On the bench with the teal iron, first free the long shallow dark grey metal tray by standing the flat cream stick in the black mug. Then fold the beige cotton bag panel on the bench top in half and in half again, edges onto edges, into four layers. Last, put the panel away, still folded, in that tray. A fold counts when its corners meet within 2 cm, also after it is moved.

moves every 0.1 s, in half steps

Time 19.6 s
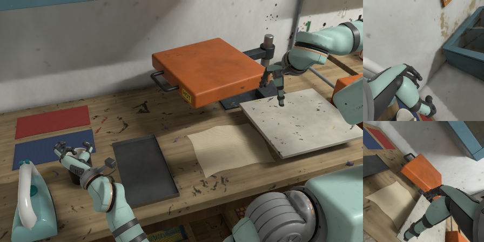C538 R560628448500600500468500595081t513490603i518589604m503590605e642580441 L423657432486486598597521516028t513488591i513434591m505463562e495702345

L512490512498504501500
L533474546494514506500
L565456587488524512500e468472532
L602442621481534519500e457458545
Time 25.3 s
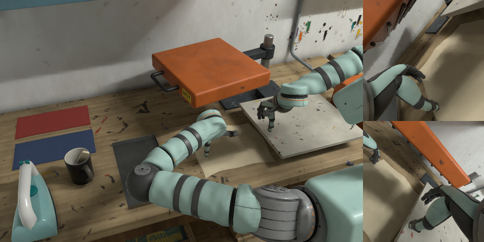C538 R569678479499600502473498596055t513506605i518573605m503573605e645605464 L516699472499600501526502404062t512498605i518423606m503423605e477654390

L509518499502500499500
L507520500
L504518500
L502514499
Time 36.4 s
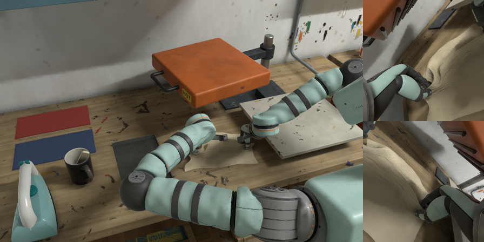C538 R555704480500600502482498598001t513530604i518543605m504544605e624623464 L508699469500600502526502404001t513469604i518456605m503456605e474652383

Ri500498500
R502496499
R503488498t500501500 L501494497
R506468499m500498500 L498486497
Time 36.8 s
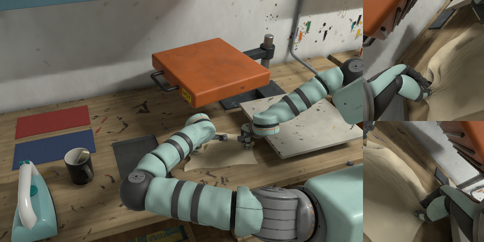C538 R555703480500600502482498598002t513529605i518543606m504543605e624623464 L508699469500600502526502404001t513469604i518456605m503456605e474652382

R509448492494498499500i500497499 L498472489494502499500
R511436484486496497500 L501454476486502497500
R510430475481492495500 L505440466480500494500
R511432468475492494500 L509436461475500494500
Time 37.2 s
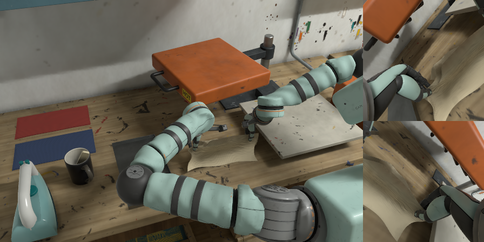C538 R557689475502600491478510597001t513529605i518542606m503543606e629615464 L508689463503600491526490404001t513469604i518456605m503456605e473645381

R513442464474492492500 L509444457475500494500
R513456459474494492500 L510456452474498492500
R511468453472494493500 L512468446471496492500
R510474452472494493500 L511476442471496492500
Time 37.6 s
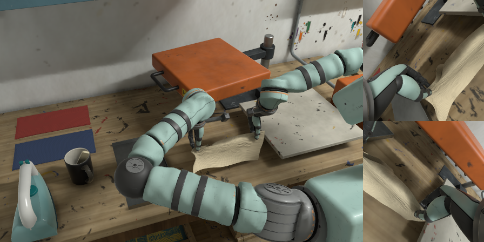C538 R559680465508595471474530592001t513529605i518542606m503543606e633610463 L510681451509595471526470408001t513469604i518456605m503456605e474637379

R512480450474496492500 L513478441472496493500
R514482449474496492500 L513480441472496493500
R513482452476496491500 L512482443474496492500
R511484460480496494500 L510482452477496493500
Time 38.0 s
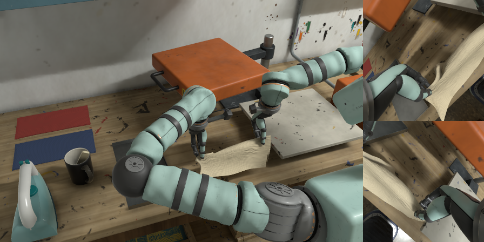C538 R561677455514589456473546585001t513529605i518542606m503542606e634610463 L513677440514589456526454415001t513469604i518456605m503456605e474632375

R508488471483498496500 L507488465483496496500
L504494483
R502498496 L502496496
hold
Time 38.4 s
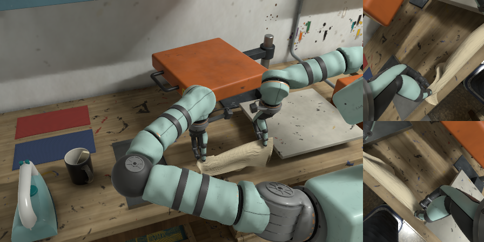C538 R561675451516585450474553581001t514529605i518542606m503542606e634610464 L513676435517585450527447419001t513469604i518456605m503456605e474630374

hold
hold
hold
R504498500
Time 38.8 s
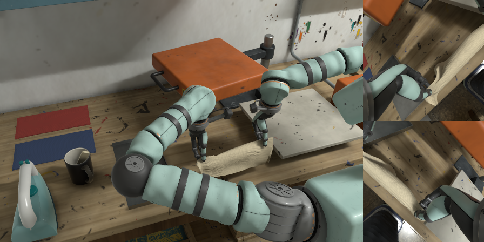C538 R561675451516585450474553581001t514529605i518542606m503542606e634610464 L513676435517585450527447419001t513469604i518456605m503456604e474630374

hold
hold
hold
hold
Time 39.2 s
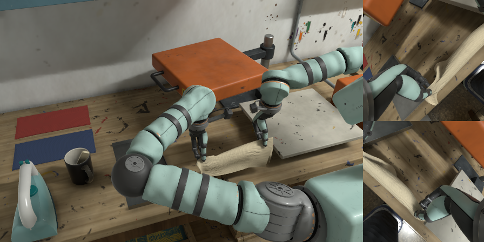C538 R562676451516585450474553581001t514529605i518542606m503542606e634611464 L513676435517585450527447419001t513469604i518456605m503456604e474630374

hold
hold
hold
hold
